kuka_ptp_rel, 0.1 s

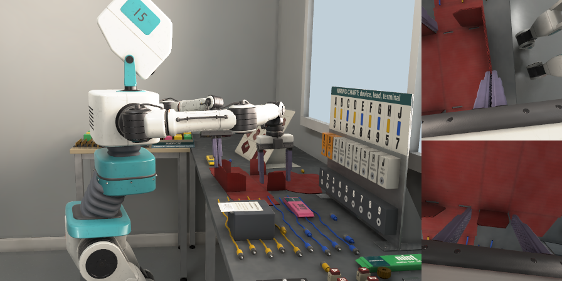R joints 94 19 -93 65 -89 90 -34, 580 -129 47, 3 -3 -100, 98 -18 4, 92. L joints 84 37 -78 105 -82 82 -32, 424 58 72, -5 -34 -94, -98 18 -1, 3. Torso joints 313. Base. Camera -187 -1462 444, 35 92 -16, 94 -35 1

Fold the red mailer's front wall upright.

L: GRIP(0.0)
